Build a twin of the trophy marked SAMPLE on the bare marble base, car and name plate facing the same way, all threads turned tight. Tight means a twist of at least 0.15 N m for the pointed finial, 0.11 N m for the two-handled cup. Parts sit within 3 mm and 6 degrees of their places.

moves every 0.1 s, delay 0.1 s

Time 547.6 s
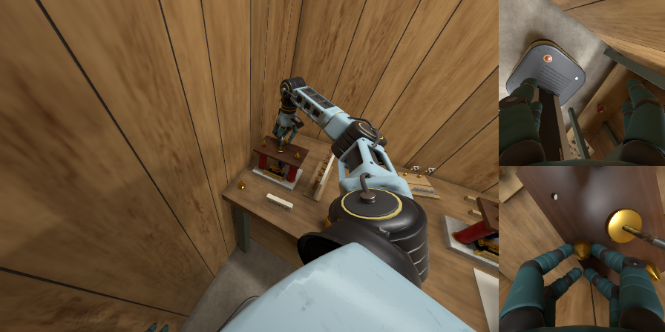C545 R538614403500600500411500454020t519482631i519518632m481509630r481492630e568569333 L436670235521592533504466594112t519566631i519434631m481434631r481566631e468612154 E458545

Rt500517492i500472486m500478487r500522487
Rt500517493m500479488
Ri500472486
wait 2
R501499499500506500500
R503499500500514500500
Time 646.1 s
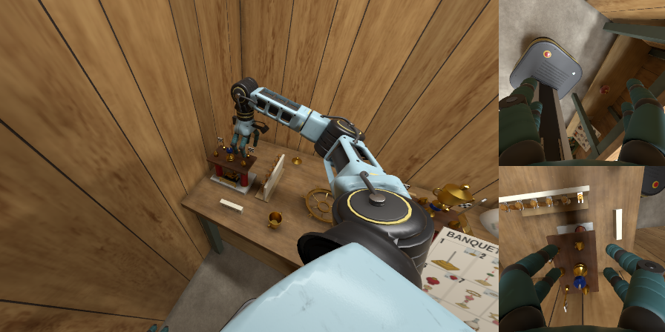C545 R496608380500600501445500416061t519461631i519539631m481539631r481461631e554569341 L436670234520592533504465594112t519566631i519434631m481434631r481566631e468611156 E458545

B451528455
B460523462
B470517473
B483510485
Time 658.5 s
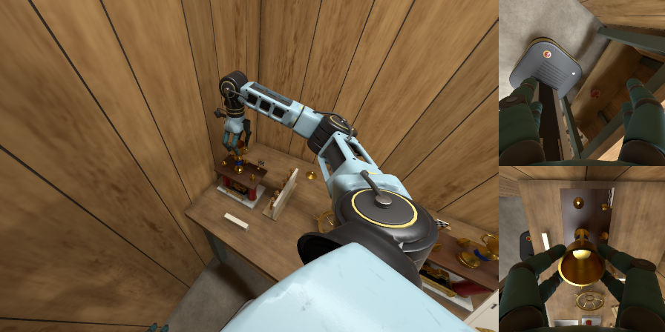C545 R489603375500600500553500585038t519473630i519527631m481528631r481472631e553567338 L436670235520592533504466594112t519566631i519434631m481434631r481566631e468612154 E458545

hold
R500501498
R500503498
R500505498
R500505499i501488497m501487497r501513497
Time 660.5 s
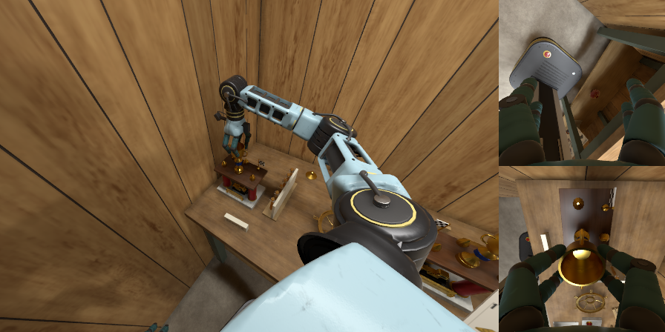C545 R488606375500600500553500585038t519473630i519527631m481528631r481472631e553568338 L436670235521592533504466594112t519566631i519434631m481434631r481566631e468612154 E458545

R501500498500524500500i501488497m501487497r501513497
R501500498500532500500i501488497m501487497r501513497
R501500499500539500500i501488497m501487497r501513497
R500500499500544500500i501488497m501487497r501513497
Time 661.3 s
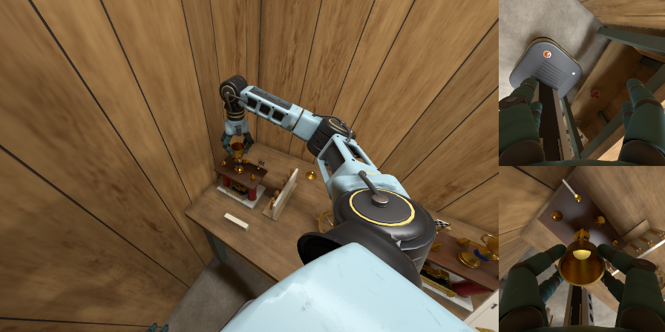C545 R488606375500600500598500519038t519473630i519527631m481528631r481472631e553569338 L436670235521592533504466594112t519566631i519434631m481434631r481566631e468612154 E458545

R501500498500547500500i502488497m502487497r502513497
R500500499500540499500i502488497m502487497r502513497
R500500499500526499500i502488497m502487497r502513497
Ri502488497m502487497r502513497
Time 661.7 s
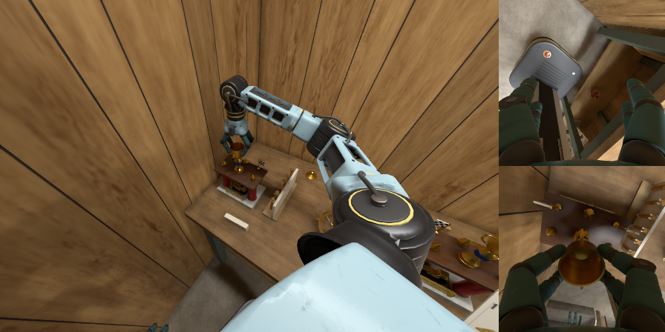C545 R488606375500600500595500468038t519473630i519527631m481528631r481472631e553569338 L436670235521592533504466594112t519566631i519434631m481434631r481566631e468612154 E458545

Ri502488497m502487497r502513497
Ri502488497m502487497r502513497
Ri502488497m502487497r502513497
Rt499507499i502488497m502487496r502513497
R500498498i502488497m502487496r502513497
R500497498i502488497m502487497r502513497
R500496498i502488497m502487497r502513497
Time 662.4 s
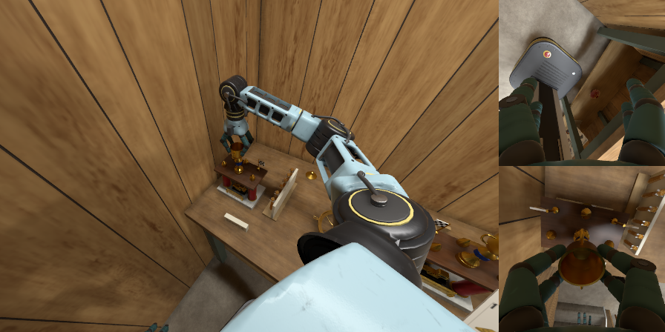C545 R488606375500600500593500463039t519472631i519527631m481528631r481472631e552570338 L436670235521592533504466594112t519566631i519434631m481434631r481566631e468612154 E458545

Ri502488497m502487497r502513497
Ri502488497m502487496r502513496
Ri502488497m502487496r502513496
Ri502488497m502487496r502513496
Ri502488497m502487497r502513497
R500497498i502488497m502487497r502513497
R500498498i502488497m502487497r502513497
R500499498i502488497m502487497r502513497
Ri502488497m502487497r502513497
Ri502488497m502487497r502513497
Ri502488497m502487497r502513497
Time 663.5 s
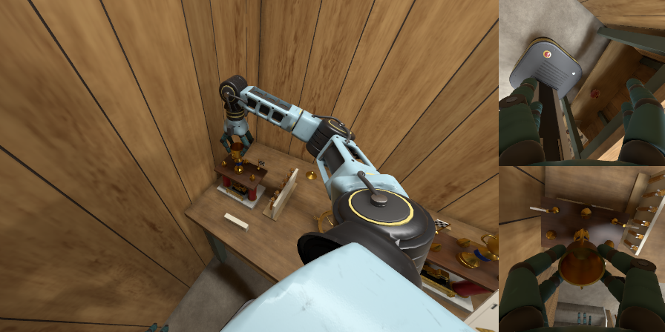C545 R488606375500600500593500463039t519472631i519527631m481528631r481472631e552570338 L436670235521592533504466594112t519566631i519434631m481434631r481566631e468612154 E458545

Ri502488497m502487497r502513497
Ri502488497m502487497r502513497
R500499498500501500500t500506499i501491498m501489498r501511498
R500499498500509500500t500502499i501496499m501496499r501504499
R500499498500520500500t500499500i500501500m500501500r500499500
R500499498500537500500t500497500i500503500m500503500r500497500
R500499498500553500500t500495500i500505500m500505500r500495500
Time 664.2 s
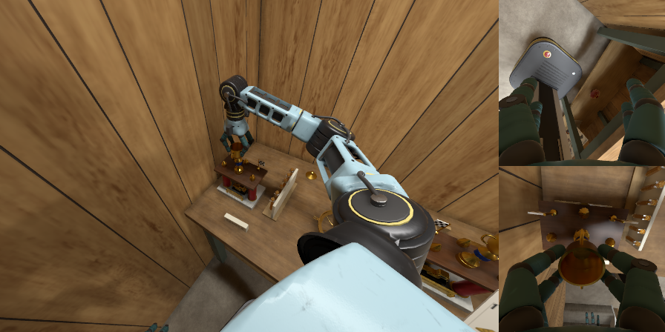C545 R488606375500600500587500451041t519471631i519529631m481529631r481471631e552570338 L436670235521592533504466594112t519566631i519434631m481434631r481566631e468612154 E458545

R500499498500565500500t500490500i500510500m500510500r500490500
R500499498500570500500i500509500m500508500r500492500
R500499499500571500500t500496500i500506500m500505500r500495500e501498500
R500499499500571500500i500502500m500501500
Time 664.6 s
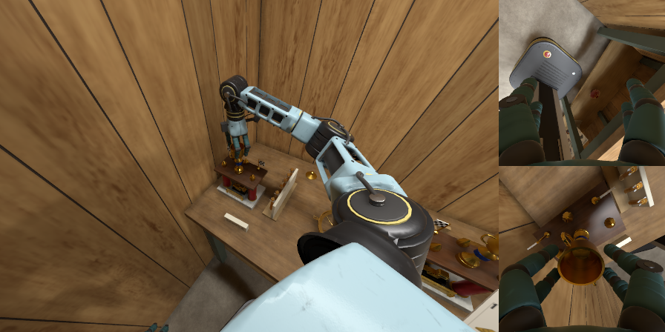C545 R488606375500600500532500405059t519462631i519537631m481538631r481462631e552571338 L436670235521592533504466594112t519566631i519434631m481434631r481566631e468612154 E458545

R500499499500571499500
R500500498500571500500
R500500499500571500500
R500500499500571500500
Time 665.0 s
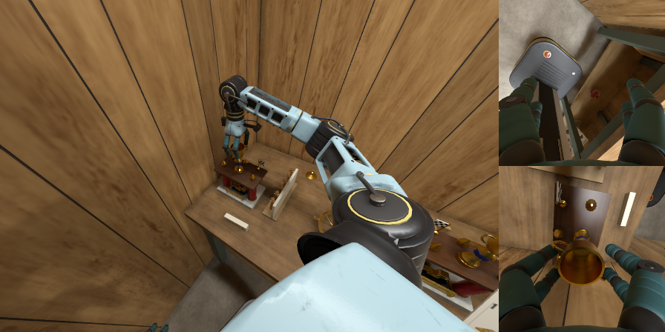C545 R488606375500600500452500412060t519462631i519538631m481538631r481462631e552571338 L436670235521592533504466594112t519566631i519434631m481434631r481566631e468612154 E458545

R500499499500572500500
R501499498499569500500
R501499498500551500500t500500501
R500499498500528500500
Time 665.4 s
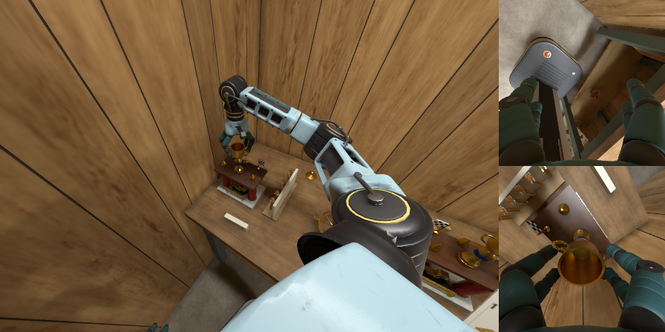C545 R488606375500600500403500474060t519462631i519538631m481538631r481462631e552572338 L436670235521592533504466594112t519566631i519434631m481434631r481566631e468612154 E458545

R500499499
hold
hold
hold
R500498499500494500500
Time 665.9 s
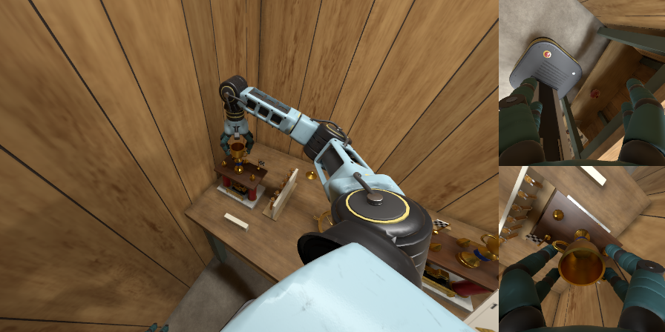C545 R488606375500600500401500490060t519462632i519538631m481538631r481462631e551572338 L436670235521592533504466594112t519566631i519434631m481434631r481566631e468612154 E458545

R500497499500486500500
R500494499500471500500e502489502
R500492499500458500500e503487502
R501490499500446500500
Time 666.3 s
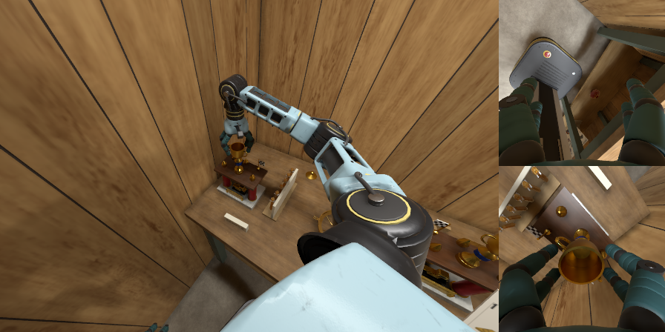C545 R488605375500600500405500470060t519462632i519538631m481538631r481462631e551571338 L436670235521592533504466594112t519566631i519434631m481434631r481566631e468612154 E458545

R501489499500439500500
R500489499500434500500
R500491499500433500500
R500494498500432500500
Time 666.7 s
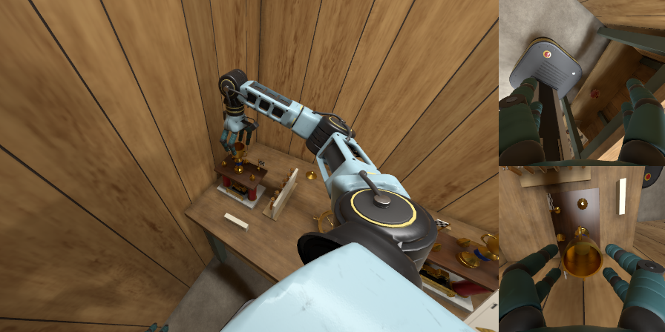C545 R488601375500600500447500415060t519462632i519538631m481538631r481462631e552568338 L436670235521592533504466594112t519566631i519434631m481434631r481566631e468612154 E458545

R500497498500432500500
R500499498500432500500
R500499499500433500500
R500499499500433501500
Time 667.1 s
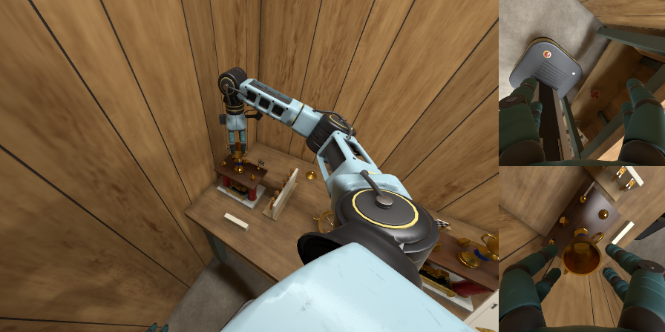C545 R488601375500600500523499403060t519462632i519538631m481538631r481462631e552566339 L436670235521592533504466594112t519566631i519434631m481434631r481566631e468612154 E458545

R500499499500433501500
R501499498500433501500
R501499498501433500500
R501499499501433500500
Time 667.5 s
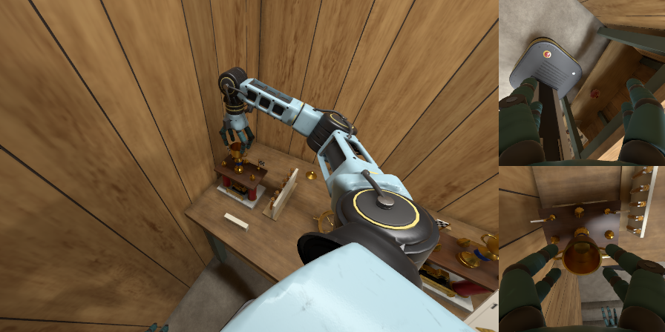C545 R488600375500600499585500447060t519462632i519538631m481538631r481462631e552566339 L436670235521592533504466594112t519566631i519434631m481434631r481566631e468612154 E458545

R500500499501433500500
R500503499500436500500
R500508499500442500500
R500512499500456500500
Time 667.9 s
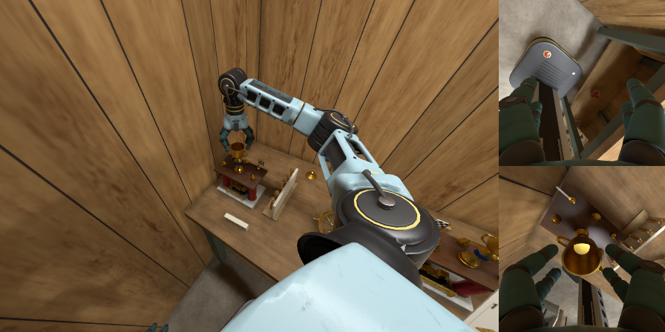C545 R488601375500600500598500520060t519462632i519538631m481538631r481462631e553565339 L436670235521592533504466594112t519566631i519434631m481434631r481566631e468612154 E458545

R500514499500470500500
R500511498500484501500
hold
hold
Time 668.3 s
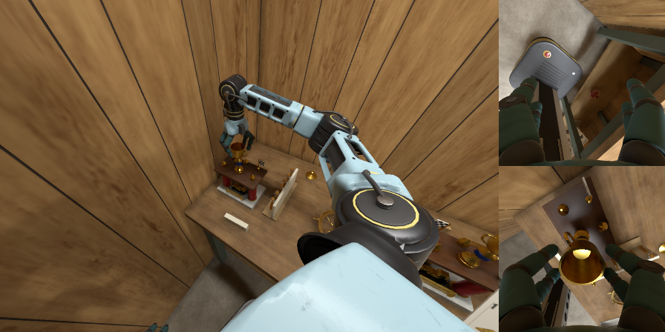C545 R488605375500600500585500552060t519462632i519538631m481538631r481462631e553566338 L436670235521592533504466594112t519566631i519434631m481434631r481566631e468612154 E458545

hold
R500499499500500500500
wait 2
R500499499500509500500
R501499499500521500500
R501499499500538500500
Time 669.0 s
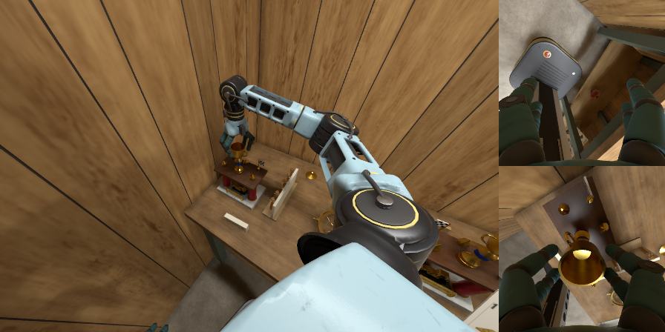C545 R488606375500600500586500551060t519462632i519538631m481538631r481462631e554566338 L436670235521592533504466594112t519566631i519434631m481434631r481566631e468612154 E458545

R501499499500552500500
R500499499500561499500
R500499499500564499500
R500500499500565499500
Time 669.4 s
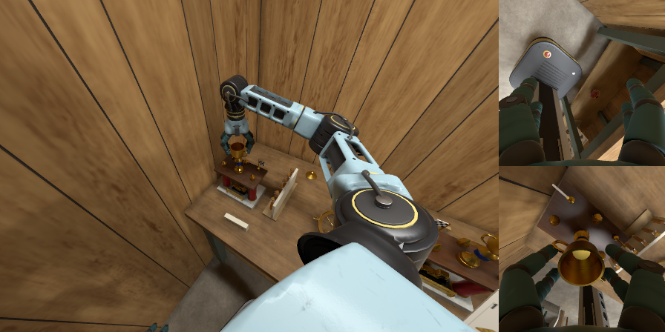C545 R488606375500600500600500501060t519462632i519538631m481538631r481462631e553567338 L436670235521592533504466594112t519566631i519434631m481434631r481566631e468612154 E458545

R500500499500565500500t500500499
R500500499500566500500
R500499499500566500500
R501499498500566499500
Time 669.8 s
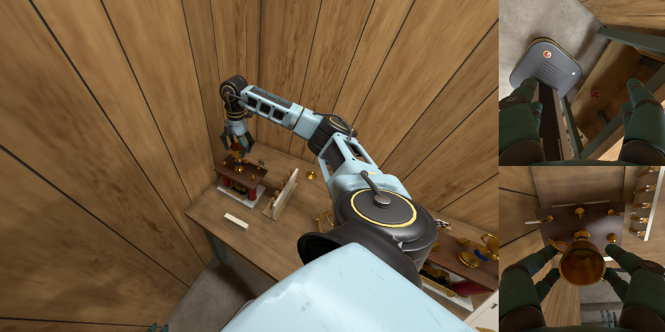C545 R488606375500600500574500432060t519462631i519538631m481538631r481462631e553568338 L436670235521592533504466594112t519566631i519434631m481434631r481566631e468612154 E458545

R500499498500565499500
R500499498500565500500
R500499499500565500500
R500499499500566500500
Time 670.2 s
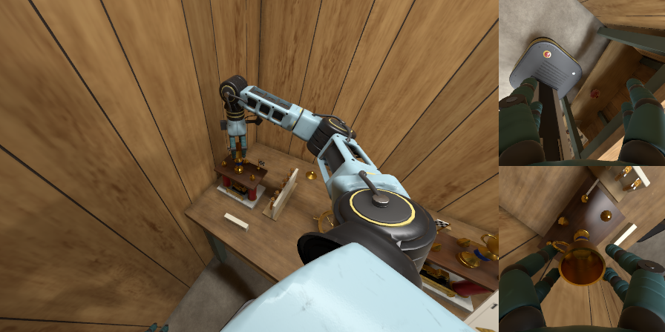C545 R488606375500600500507500400060t519461631i519538631m481538631r481462631e553569338 L436670235521592533504466594112t519566631i519434631m481434631r481566631e468612154 E458545

R500499499500566500500
R500500499500565500500e500500500
R500500499500565500500
R500499499500565500500
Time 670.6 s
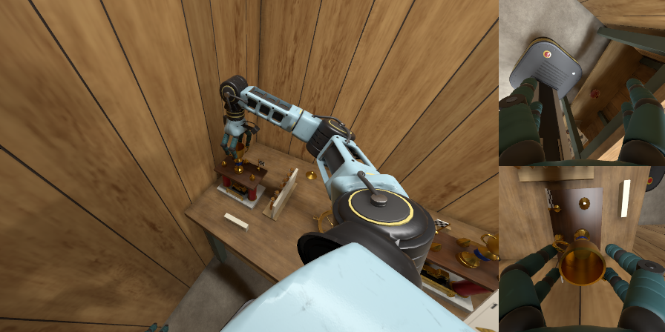C545 R488606375500600500436500423060t519462631i519538631m481538631r481462631e553570338 L436670235521592533504466594112t519566631i519434631m481434631r481566631e468612154 E458545

R500499499500562500500
R500499499500544500500
R500499499500524500500
hold
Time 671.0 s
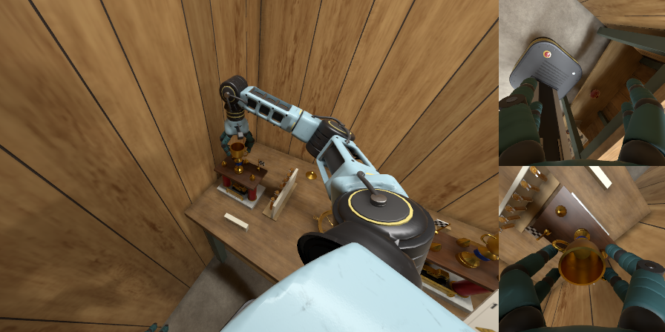C545 R488606375500600500402500482060t519462631i519538631m481538631r481462631e552570338 L436670235521592533504466594112t519566631i519434631m481434631r481566631e468612154 E458545

hold
hold
hold
R501499498500494500500m500500501
R501497498500486500500
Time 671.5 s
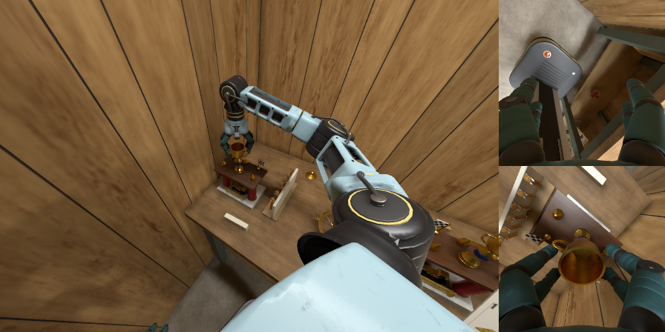C545 R488606375500600500401500490060t519462631i519538631m481538631r481462631e552570338 L436670235521592533504466594112t519566631i519434631m481434631r481566631e468612154 E458545

R500494498500472500500
R500492498500458500500
R500490499500446500500m500500499
R500489499500438500500
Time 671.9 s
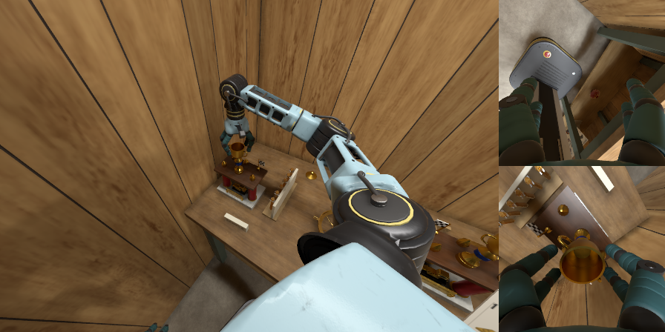C545 R488604375500600500407500464060t519462631i519538631m481538632r481462631e552569338 L436670235521592533504466594112t519566631i519434631m481434631r481566631e468612154 E458545

R501489499500434500500
R500491498500433500500
R500494498500432500500
R500497498500432500500
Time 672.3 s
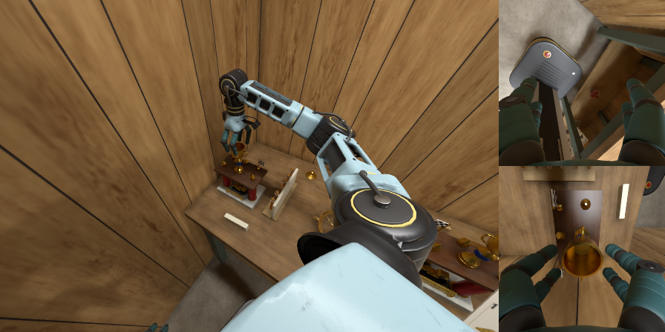C545 R489601375500600500455500411060t519462631i519538631m481538631r481462631e552567338 L436670235521592533504466594112t519566631i519434631m481434631r481566631e468612154 E458545

R500498499501432500500
R501499499501433500500
R501499499501433500500
R500499498500433500500
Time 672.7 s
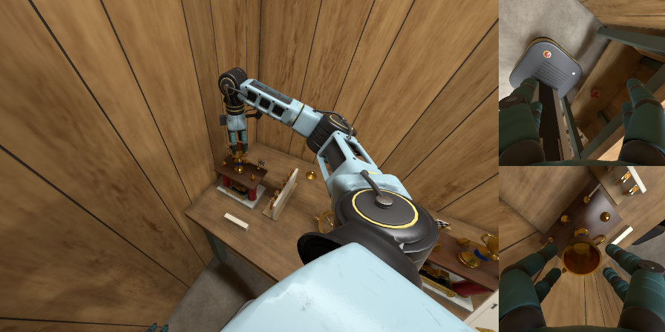C545 R488601375500600500532500405060t519462631i519538631m481538631r481462631e552566338 L436670235521592533504466594112t519566631i519434631m481434631r481566631e468612154 E458545

R500499498500433500500
R500499499500433500500
R500499499500433501500
R500500499500433501500
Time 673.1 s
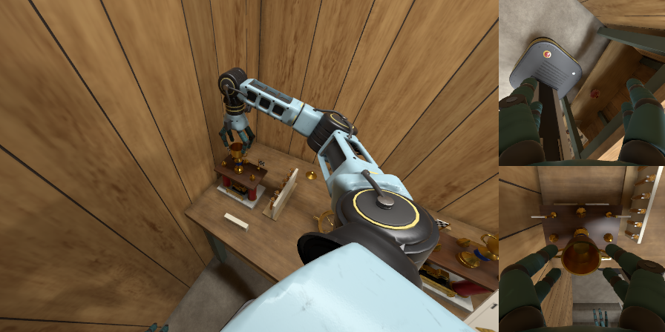C545 R489601375501600500589499455060t519462631i519538631m481538631r481462631e552566339 L436670235521592533504466594112t519566631i519434631m481434631r481566631e468612154 E458545

R500504499500436500500
R501508499500442500500
R501512498500456500500
R500514498500470500500
